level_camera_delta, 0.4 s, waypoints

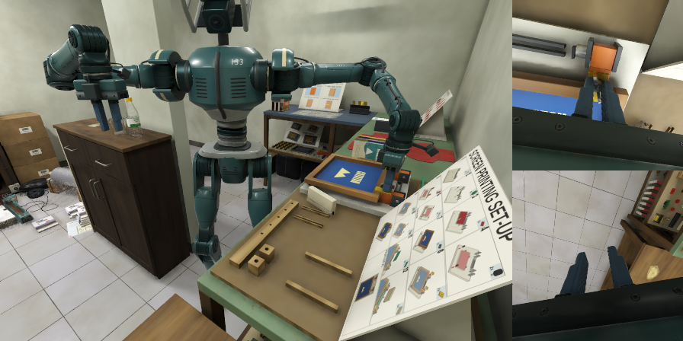R -399 157 639, 0 100 -1, 100 0 -9, 29. L 415 361 659, 0 100 0, -61 0 -80, 12. Base. Camera 450, 0 42 91, 100 1 0

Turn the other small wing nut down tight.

R500500500 L500500500500475500533
